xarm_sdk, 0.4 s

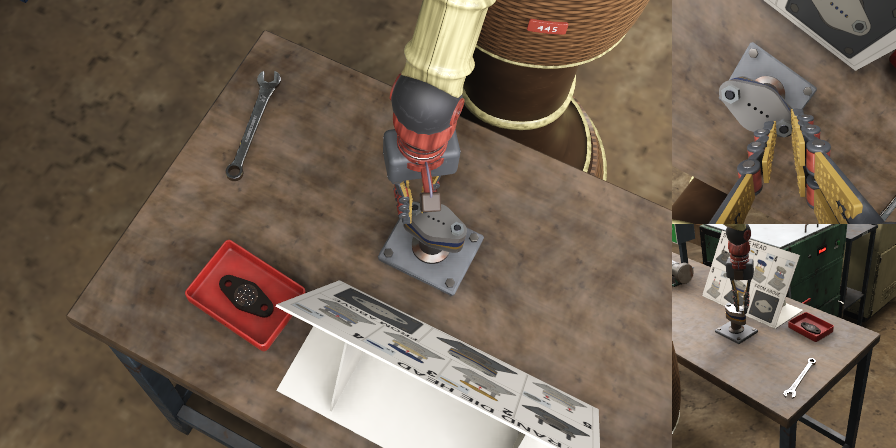R 538 -171 131, 0 0 -100, 29 -96 0, 17. Camera 1139 -167 1356, -41 -8 -91, -15 99 -2
arm.set_servo_cartesian([537.8, -170.6, 130.9, -179.8, 0.1, 16.7])
arm.set_gripper_position(107)

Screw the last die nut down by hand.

arm.set_servo_cartesian([537.8, -170.6, 131.3, -179.8, 0.1, -7.7])
arm.set_gripper_position(62)
